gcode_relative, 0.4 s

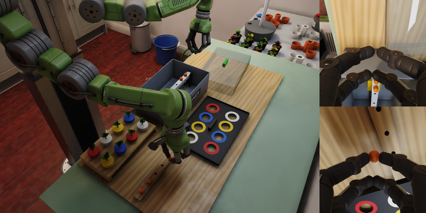R 619 -76 80, 2 3 -100, -94 35 0, 9, tips 18 -10 146, 18 15 146, -18 6 146, -18 -6 146. L 416 423 161, 0 -21 -98, 100 1 0, 2, tips 18 12 143, 18 -6 145, -18 -8 144, -18 7 144. Base. Camera 857 -464 774, -43 56 -71, 82 58 -3

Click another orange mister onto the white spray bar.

T1 G91 G1 X-12.4 Y3.1 Z-0.9 A-3.1 B1.2 C15.7 S0.0
T2 G91 G1 X0.0 Y0.0 Z0.0 A0.0 B0.0 C0.0 S0.0
T2 M100 (thumb) 0.0 -35.0 -23.5
T2 M100 (index) 0.0 44.1 -40.7
T2 M100 (middle) 0.0 43.7 -39.2
T2 M100 (ring) 0.0 -43.6 -40.1
